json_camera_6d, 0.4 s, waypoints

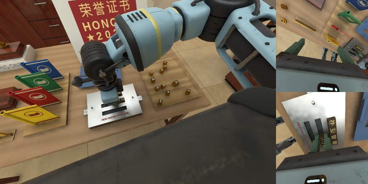R -97 36 431, -1 52 85, -28 -82 50, 15. L -437 12 217, 0 53 85, 85 -45 28, 110. Base. Head -20 58. Camera 424, 0 -53 -85
{"right": {"position": [-0.097, 0.036, 0.431], "rotation": [-0.959, 0.237, -0.154, -0.283, -0.817, 0.502], "gripper": 0.015}, "left": {"position": [-0.437, 0.012, 0.217], "rotation": [-0.528, -0.723, 0.446, 0.849, -0.447, 0.281], "gripper": 0.110}, "base": [0.000, 0.000, 0.000], "head": [-0.353, 1.015]}

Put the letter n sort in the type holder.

{"right": {"position": [-0.096, 0.038, 0.433], "rotation": [-0.960, 0.235, -0.150, -0.278, -0.819, 0.502], "gripper": 0.010}, "left": {"position": [-0.436, 0.012, 0.217], "rotation": [-0.528, -0.723, 0.446, 0.849, -0.446, 0.281], "gripper": 0.110}, "base": [0.000, 0.000, 0.000], "head": [-0.352, 1.014]}
